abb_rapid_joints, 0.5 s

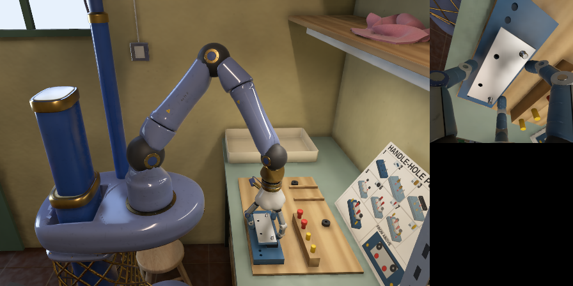R joints -29 37 -46 124 46 38 -48, 429 -62 61, 0 1 -100, 100 -3 0, 83, tips 0 -50 146, 42 26 147, -42 26 146. Torso joints 519. Base. Camera 229 -823 744, 4 89 -45, 100 -5 -1
MoveAbsJ [-29.0,37.0,-46.2,124.0,46.0,37.9,-48.4], vmax, fine, tool0;
g_MoveTo 83.2;
Set_thumb [0.0,-50.0,146.4];
Set_index [42.0,25.7,146.6];
Set_middle [-42.5,25.6,146.4];
Set_torso [519.4];
Set_base [0.0,0.0,0.0];

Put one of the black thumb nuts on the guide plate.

MoveAbsJ [-30.8,27.8,-46.0,129.3,48.0,31.3,-52.0], vmax, fine, tool0;
g_MoveTo 61.2;
Set_thumb [0.0,-36.8,146.2];
Set_index [32.2,18.6,146.6];
Set_middle [-32.2,18.1,146.4];
Set_base [0.1,0.0,0.0];
